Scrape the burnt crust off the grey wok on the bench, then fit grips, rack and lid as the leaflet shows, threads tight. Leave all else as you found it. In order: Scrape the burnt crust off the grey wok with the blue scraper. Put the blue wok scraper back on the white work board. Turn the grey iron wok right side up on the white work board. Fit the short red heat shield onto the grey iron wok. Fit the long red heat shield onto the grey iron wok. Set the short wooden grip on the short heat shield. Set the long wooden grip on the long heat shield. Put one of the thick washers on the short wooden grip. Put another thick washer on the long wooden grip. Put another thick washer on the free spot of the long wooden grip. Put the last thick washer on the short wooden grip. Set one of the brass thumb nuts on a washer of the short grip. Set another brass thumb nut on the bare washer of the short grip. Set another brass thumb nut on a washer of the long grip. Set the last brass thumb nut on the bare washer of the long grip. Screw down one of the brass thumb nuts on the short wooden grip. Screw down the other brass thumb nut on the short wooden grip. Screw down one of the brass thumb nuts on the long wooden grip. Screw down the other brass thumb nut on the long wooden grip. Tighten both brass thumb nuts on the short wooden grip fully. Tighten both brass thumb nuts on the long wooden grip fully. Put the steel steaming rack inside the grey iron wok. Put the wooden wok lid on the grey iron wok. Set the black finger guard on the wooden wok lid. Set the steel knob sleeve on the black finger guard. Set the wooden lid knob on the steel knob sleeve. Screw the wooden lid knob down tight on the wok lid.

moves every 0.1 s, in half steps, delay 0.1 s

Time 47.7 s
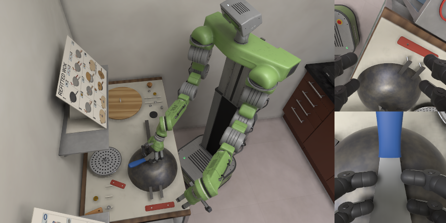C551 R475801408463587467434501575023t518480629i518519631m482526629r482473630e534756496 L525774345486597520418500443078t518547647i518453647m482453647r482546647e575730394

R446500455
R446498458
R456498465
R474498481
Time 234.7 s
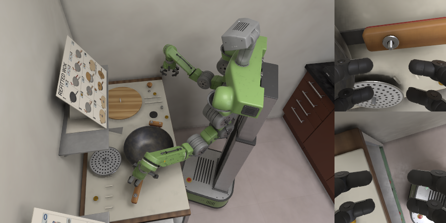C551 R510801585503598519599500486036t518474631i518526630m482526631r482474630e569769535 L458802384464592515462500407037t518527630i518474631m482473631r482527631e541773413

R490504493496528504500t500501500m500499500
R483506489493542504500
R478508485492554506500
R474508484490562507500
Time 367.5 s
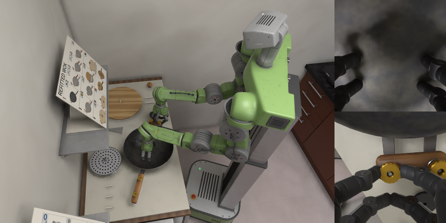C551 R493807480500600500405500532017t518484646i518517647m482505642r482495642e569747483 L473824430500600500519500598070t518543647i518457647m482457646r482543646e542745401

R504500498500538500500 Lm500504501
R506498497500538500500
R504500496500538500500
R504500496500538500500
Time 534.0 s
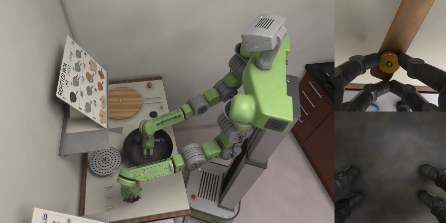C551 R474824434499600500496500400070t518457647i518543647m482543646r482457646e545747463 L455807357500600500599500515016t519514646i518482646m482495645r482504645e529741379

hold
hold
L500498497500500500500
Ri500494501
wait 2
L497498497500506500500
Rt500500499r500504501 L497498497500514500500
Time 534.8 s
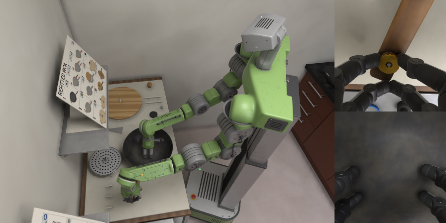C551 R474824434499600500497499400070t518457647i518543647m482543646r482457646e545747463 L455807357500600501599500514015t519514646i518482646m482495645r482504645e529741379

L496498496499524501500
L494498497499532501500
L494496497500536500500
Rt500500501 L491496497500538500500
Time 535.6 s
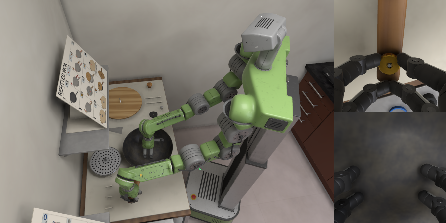C551 R474824434499600499496499400070t518457647i518543647m482543646r482457646e545747463 L454807357500600501595500470014t520513646i518483646m482495645r482504645e527742379

L492496500500532500500
L494496500500526500500
L496496499499516501500
Li501535480
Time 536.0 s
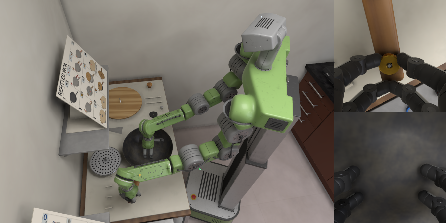C551 R474824434499600499496499400070t518457647i518543647m482543646r482457646e545746463 L453807357500600501588500452014t520513646i518483646m482495645r482504645e526743378

Li501535480
Rt500500499 Lt498475486i501536480
Ri500493500 Lt499480490i501528486m500526484r500474484
L496496496t500493498i500510497m500510496r500491496
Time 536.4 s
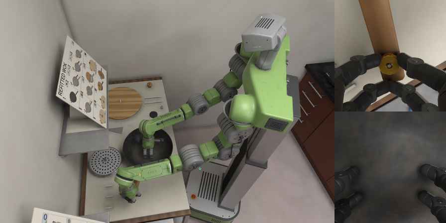C551 R474824434499600499496499400070t518457646i518543647m482543646r482457646e545746463 L453807357500600500587500450014t519513646i518483646m482495645r482504645e527743379

L493496493t500501500i500499500m500499500r500501500
Li500499500
L497496494500496500500t500501499i500499499m500499499r500501499
Rt500500501r500503502 L501498496500478500500t500500499i500499499m500498499r500501499
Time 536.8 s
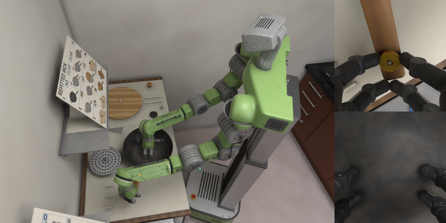C551 R474824434499600500496499400070t518457646i518543646m482543646r482457646e545747463 L452807357500600500587500450021t520517647i518480646m482493646r482507646e526742378

Ri500494501 L506498497500458500500t499503499i500495500m500493500r500507500
L510498498499436501500t499507499i500492500m500487501r500514501e510500501
L511498500499422501500t498507500m500488501r500513501e511500502
Rr500504501 L511500502500426500500t499503501i500498501m500492501r500509501
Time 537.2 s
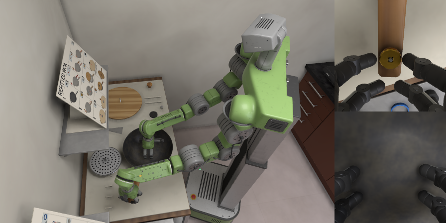C551 R474824434499600500496500400069t518457647i518542646m482543646r482456647e545747463 L453806356499600500598501482033t519523646i518474646m482484646r482516646e527742378

Ri500495501r500504501 L509500503500440500500t499498501i500502501m500502501r500497501
Rr500504501 L507500501500466500500t500496500i500504500r500496500
L503500500t500495500i500506500r500495500
Lt500495500i500506500m500505500r500494500
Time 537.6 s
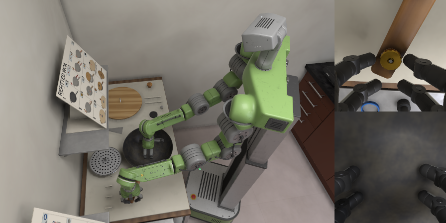C551 R474824434499600500496500400070t518457647i518543647m482543646r482457647e545746463 L455806356499600500599501517029t518521647i518476647m482483647r482517647e529741379

Ri500495501 Lt500495500i500505500m500505500
L500500503499502499500t500499500i500505500m500505500r500495500
Lt500501500i500505500m500505500r500494500
L499500501500502500500i500501500m500506500r500494500
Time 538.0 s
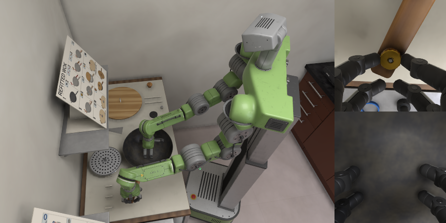C551 R474824434499600500496500400070t518457647i518543647m482543646r482457647e545746463 L455806356500600499599500516022t518519647i518482647m482489647r482510647e528741379

Lm500506500r500494500
Lm500506500
Ri500496500 L501498501500502500500t500489496i500515494m500513493r500487493
Lt500479491i500529486m500525484r500474483
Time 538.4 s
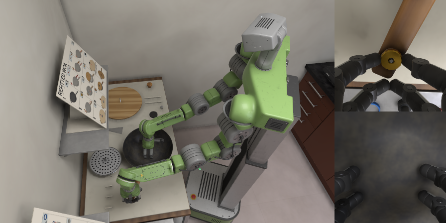C551 R474824434499600500496500400070t518457647i518543647m482543646r482457647e545746463 L455806356500600500599500515020t518519647i518483647m482494647r482506647e529741378

Rr500504501 Lt500473486i500538478m500534475r500465474
Lr500466476
Li500537478
L499498501t500475487
Ri500496501
hold
Rt500500499
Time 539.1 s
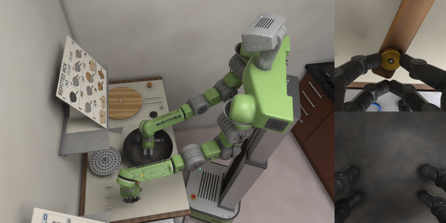C551 R474824434499600500496500400070t518457646i518543646m482543646r482457647e545746463 L455807356500600500599500515017t518517646i518484646m482495645r482504645e528741379

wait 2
L501498501
Rt500500501i500495502 L503498500
Rr500503501
hold
Ri500496501
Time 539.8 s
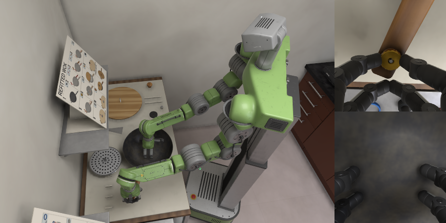C551 R474824434499600499496499400070t518457647i518543647m482543646r482457647e545746463 L455806356500600500599500515017t518517646i518484646m482495645r482504645e529741379

hold
L500496500500504500500
L499496501500510500500
L497498500500518500500
L496498502500528500500
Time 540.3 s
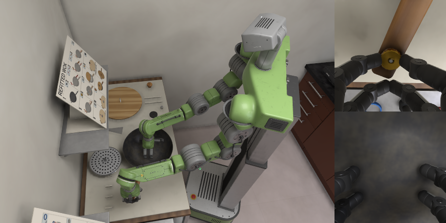C551 R474824434499600499497499400070t518457647i518543647m482543646r482457647e545746463 L455806356500600500599500512017t518517646i518484646m482495645r482504645e529741379

L494498500500536500500
Rt500500499 L494498500500538500500
L496496502500534500500
L497498503500524500500
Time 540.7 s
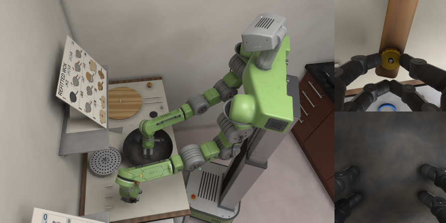C551 R474824434499600499496499400070t518457646i518543647m482543646r482457646e545746463 L454806356500600500599500486017t519517646i518484646m482495645r482504645e527742378

L501500501500488500500
hold
Ri500497500
Rt500500501
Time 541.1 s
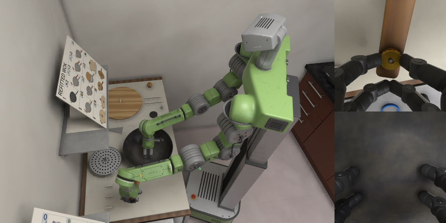C551 R474824434499600499496499400070t518457646i518543647m482543646r482457646e545746463 L454807356500600500599500489017t518517646i518484646m482495645r482504645e528742378

hold
Lt500487495i500521491m500518490r500482490
Lt500499500i500501500m500501500r500499500
Lt500501500i500499500m500499500r500501500
Ri500496501 Lt500501500i500499500m500499500r500501500
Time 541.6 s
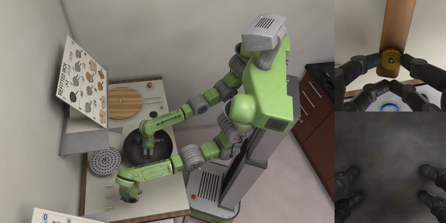C551 R474824434499600500496500400070t518457647i518543646m482543646r482457646e545746463 L454806356500600500599500489020t518519646i518482647m482493646r482506646e528742378

Lt500501499i500499499m500499499r500501499
Rm500499500 Lt500502499i500498499m500498499r500502499
Lt500509500i500491500m500488500r500513500
Lt500509501m500484501r500517501
Lt500505501i500495501
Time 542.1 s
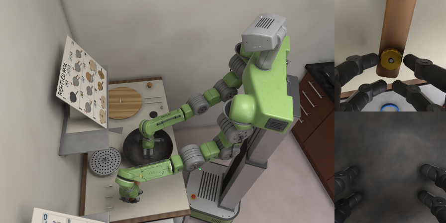C551 R474824434499600500496500400070t518457647i518543646m482543646r482457646e545746463 L454806356500600500599500489032t518525646i518477646m482486646r482513646e527742378

Lt500500501i500500501
R511522505t500501499 L501496501t500497500i500501500m500497500
R511514505i500496501 L501490501r500502500
R511498505i500496502 L501480501m500499500
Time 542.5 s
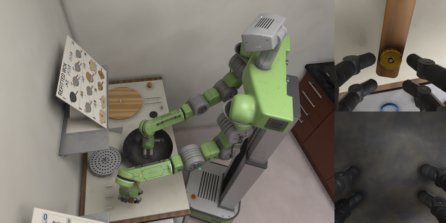C551 R474824434499600500496500400069t518458646i518543646m482543646r482457647e545746463 L454806356500600500599500489035t518526647i518475647m482476647r482524647e528741378

R510472504t500499500r500502501 L501468501
R506442503t500499501 L504464501
R503416500i500501499r500498500 L504470501
R504412501i500503498r500498499 L506482500
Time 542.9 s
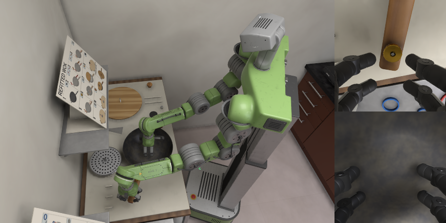C551 R475814435500600500496500400067t518457647i518540648m482543646r482459647e547744464 L453800356500600500599500489034t518525647i518475647m482475647r482525647e528739378

R503412500i500503499
R500426500
R500448500r500499500
R503472503
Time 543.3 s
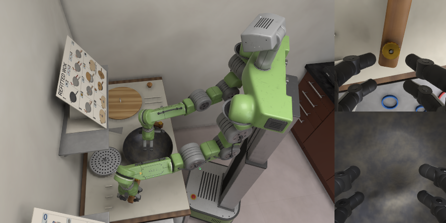C551 R475800434500600500497500400069t518457647i518542647m482543646r482458647e547739464 L454799355500600500599500489034t518525647i518475647m482475647r482525647e528738378

R503488503
hold
hold
hold
hold
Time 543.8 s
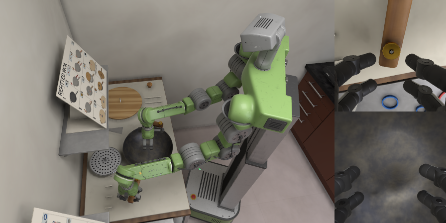C551 R475798434500600500496500400070t518457647i518542647m482543646r482457647e547737464 L453799355500600500599500489034t518525647i518475647m482475647r482525647e528738378

hold
L504500501
L506500503
hold
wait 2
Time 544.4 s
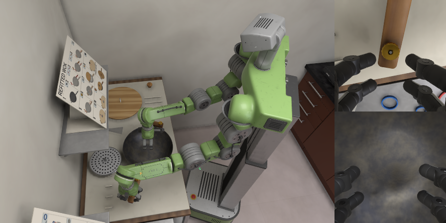C551 R475798434500600500496500400070t518457647i518542647m482543646r482457647e547737464 L454799356500600500599500489034t518525647i518475647m482475647r482525647e528739378

R505498510500506500500t500503500i500497500m500497500r500503500 L506496511500508500500t500503500i500497500m500497500r500503500
R505498518500514500500t500508500i500492500m500491500r500508500 L509496525500516500500t500508500i500491500m500491500r500508500
R505500538500528500500t500512500i500488500m500488500r500512500 L516494548500532500500t500513500i500486500m500486500r500513500
R507502556500540500500t500512500i500488500m500488500r500512500 L521492569500546500500t500514500i500485500m500485500r500515500
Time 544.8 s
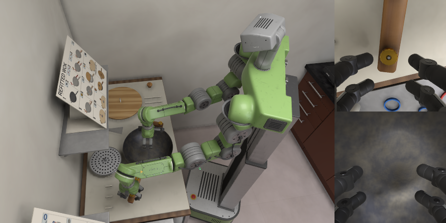C551 R475798438500600500487500401055t518465647i518536647m482535647r482464647e548737465 L455799360500600500597500477050t518533647i518467647m482467647r482532647e530739381

R509500575500554500500t500505500i500496500m500497500r500504500 L528490590500560500500t500510500
R511500585500562500500t500508498i500488498m500488498r500512498e508498521 L533490602500570500500e534526534
R511502593500568500500t500503500i500497500m500498500r500503500 L535490609500574500500e531528534
R511504593500568500500t500502500i500497500m500498500r500503500 L533492608501574499500
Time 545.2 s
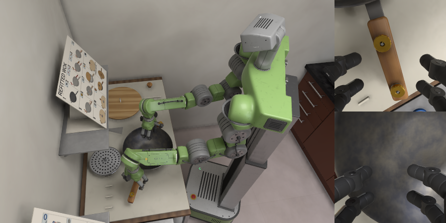C551 R476799452500600500453500412036t518473646i518526646m482526646r482474646e550738471 L460797377499600499581500441069t518543647i518457647m482458647r482542647e536742386

R510502592501568501500t500511497i500485496m500486496r500515496 L532490607501574499500
R510502592501568499500t500501500i500499500m500499500r500501500 L532496607501574499500
R510502586501564499500i500503501m500502501 L532510604501570499500
R508502579500558500500 L531528598501568499500
